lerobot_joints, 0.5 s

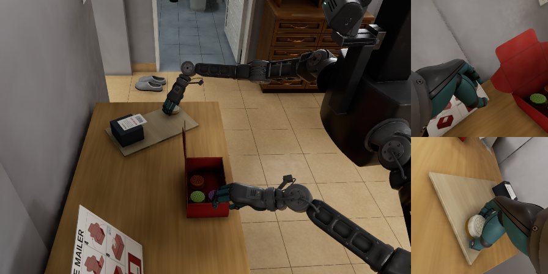R joints 35 50 -17 48 85 -66 -91, 595 -578 25, 22 -16 -96, 58 82 -1, 66, tips 15 6 124, 21 87 125, 4 88 125, -13 88 122. L joints 26 73 -39 135 20 -39 64, 513 192 234, 47 -28 -84, -82 23 -53, 39, tips 15 -20 124, 21 -74 125, 4 -74 125, -12 -75 122. Torso joints 279. Base. Camera 710 764 1017, -16 -73 -66, -98 18 5
{"right_j1.pos": 35.0, "right_j2.pos": 49.6, "right_j3.pos": -17.0, "right_j4.pos": 48.2, "right_j5.pos": 85.4, "right_j6.pos": -65.7, "right_j7.pos": -90.8, "right_grip.pos": 69, "right_thumb_x.pos": 14.8, "right_thumb_y.pos": 5.9, "right_thumb_z.pos": 124.3, "right_index_x.pos": 20.7, "right_index_y.pos": 86.9, "right_index_z.pos": 124.9, "right_middle_x.pos": 4.1, "right_middle_y.pos": 87.8, "right_middle_z.pos": 125.1, "right_ring_x.pos": -12.8, "right_ring_y.pos": 87.8, "right_ring_z.pos": 121.8, "left_j1.pos": 26.0, "left_j2.pos": 72.7, "left_j3.pos": -38.9, "left_j4.pos": 135.1, "left_j5.pos": 19.5, "left_j6.pos": -38.5, "left_j7.pos": 63.6, "left_grip.pos": 41, "left_thumb_x.pos": 14.9, "left_thumb_y.pos": -19.7, "left_thumb_z.pos": 124.0, "left_index_x.pos": 20.8, "left_index_y.pos": -74.5, "left_index_z.pos": 125.3, "left_middle_x.pos": 4.4, "left_middle_y.pos": -73.9, "left_middle_z.pos": 125.0, "left_ring_x.pos": -12.4, "left_ring_y.pos": -75.0, "left_ring_z.pos": 121.8, "t1.pos": 279.2, "forward.pos": 0.0, "left.pos": 0.0, "turn_left.pos": 0.0}

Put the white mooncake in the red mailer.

{"right_j1.pos": 34.9, "right_j2.pos": 49.6, "right_j3.pos": -17.2, "right_j4.pos": 48.3, "right_j5.pos": 84.9, "right_j6.pos": -65.5, "right_j7.pos": -90.5, "right_grip.pos": 42, "right_thumb_x.pos": 14.9, "right_thumb_y.pos": 14.3, "right_thumb_z.pos": 124.3, "right_index_x.pos": 20.6, "right_index_y.pos": 79.5, "right_index_z.pos": 125.8, "right_middle_x.pos": 4.1, "right_middle_y.pos": 78.6, "right_middle_z.pos": 125.2, "right_ring_x.pos": -12.7, "right_ring_y.pos": 78.6, "right_ring_z.pos": 121.8, "left_j1.pos": 25.9, "left_j2.pos": 72.8, "left_j3.pos": -38.9, "left_j4.pos": 135.2, "left_j5.pos": 19.6, "left_j6.pos": -38.6, "left_j7.pos": 63.7, "left_grip.pos": 41, "left_thumb_x.pos": 15.0, "left_thumb_y.pos": -19.5, "left_thumb_z.pos": 124.0, "left_index_x.pos": 20.7, "left_index_y.pos": -74.5, "left_index_z.pos": 125.3, "left_middle_x.pos": 4.4, "left_middle_y.pos": -73.9, "left_middle_z.pos": 125.0, "left_ring_x.pos": -12.4, "left_ring_y.pos": -74.8, "left_ring_z.pos": 121.7, "t1.pos": 278.9, "forward.pos": 0.0, "left.pos": 0.0, "turn_left.pos": 0.0}
